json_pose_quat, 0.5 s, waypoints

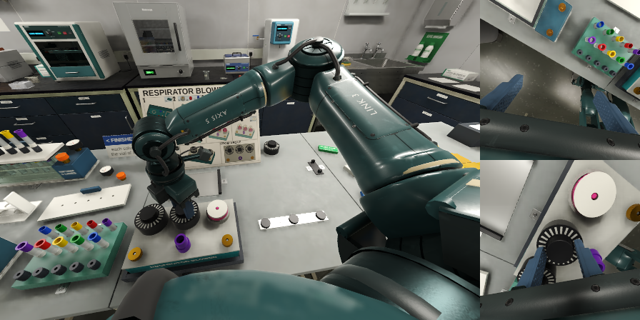R 373 -3 114, 0 1 -100, -89 -45 -1, 45. L 373 424 265, 0 0 -100, 0 -100 0, 110. Base. Head -26 41. Camera 105 -36 474, 68 -33 -66, -43 -90 0
{"right": {"position": [0.373, -0.003, 0.114], "rotation": [0.003, -0.853, 0.522, 0.001], "gripper": 0.045}, "left": {"position": [0.373, 0.424, 0.265], "rotation": [0.000, 1.000, -0.001, 0.000], "gripper": 0.110}, "base": [0.000, 0.000, 0.000], "head": [-0.449, 0.720]}

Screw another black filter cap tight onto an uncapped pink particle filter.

{"right": {"position": [0.373, -0.004, 0.114], "rotation": [0.003, -1.000, 0.007, -0.002]}, "head": [-0.448, 0.720]}
